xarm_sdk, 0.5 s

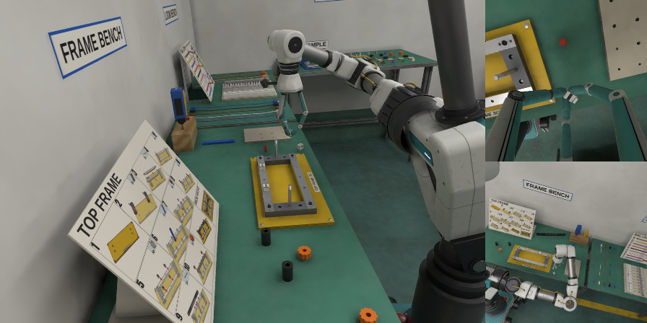R 407 -411 67, 1 0 -100, -61 -79 -1, 6, tips 0 -6 199, 10 6 199, -8 5 199. Base. Camera 447 649 510, 11 -88 -46, -99 -8 -7
arm.set_servo_cartesian([406.8, -411.2, 67.3, -179.7, -0.2, -37.8])
arm.set_gripper_position(28)
arm.move_thumb(0.0, -5.8, 199.1)
arm.move_index(10.3, 6.1, 199.1)
arm.move_middle(-8.5, 5.2, 199.4)
base.move(0.0, 0.0, 0.0)

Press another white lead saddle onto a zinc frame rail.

arm.set_servo_cartesian([389.9, -308.2, 81.2, -180.2, 0.1, -58.6])
arm.set_gripper_position(0)
arm.move_thumb(0.0, -0.6, 196.9)
arm.move_index(0.4, 2.5, 195.2)
arm.move_middle(1.3, 1.7, 195.5)
base.move(-0.1, 0.1, 0.0)
